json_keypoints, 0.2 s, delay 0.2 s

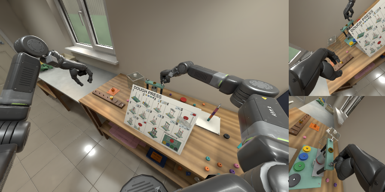R 640 -318 210, 16 7 -98, 90 40 18, 0, tips 21 44 81, 17 51 126, 6 43 74, -10 40 66, -22 38 60. L 587 176 338, 0 0 -100, -58 82 0, 27, tips 15 -26 125, 24 -68 125, 6 -68 125, -10 -40 66, -21 -39 59. Base. Head -15 42. Camera 77 -22 640, 71 -19 -68, -26 -97 0
{"right": {"points": [620.9, -326.9, 328.1, 631.3, -322.3, 208.2, 649.2, -314.2, 211.7], "thumb": [21.0, 44.2, 80.5], "index": [17.2, 50.8, 125.5], "middle": [6.4, 43.5, 74.1], "ring": [-10.1, 40.0, 66.1], "little": [-22.3, 38.3, 60.0]}, "left": {"points": [587.1, 176.0, 457.9, 573.7, 194.9, 337.8, 600.8, 156.5, 338.0], "thumb": [14.5, -25.9, 124.9], "index": [23.6, -67.6, 125.4], "middle": [5.9, -68.3, 124.9], "ring": [-10.2, -40.0, 66.0], "little": [-21.2, -39.3, 59.3]}, "base": [0.0, 0.0, 0.000], "head": [-0.261, 0.734]}

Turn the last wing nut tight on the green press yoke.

{"right": {"points": [617.7, -336.6, 327.6, 628.0, -332.0, 207.7, 646.0, -324.0, 211.3], "thumb": [20.5, 44.1, 79.8], "index": [16.9, 48.4, 124.7], "middle": [6.2, 44.0, 74.3], "ring": [-10.1, 40.0, 66.0], "little": [-22.3, 38.3, 59.9]}, "left": {"points": [587.1, 175.2, 458.1, 573.7, 194.2, 338.0, 600.8, 155.9, 338.1], "thumb": [14.6, -26.0, 124.9], "index": [23.7, -67.5, 125.4], "middle": [5.9, -68.4, 124.9], "ring": [-10.3, -39.9, 66.0], "little": [-21.5, -39.3, 58.6]}}
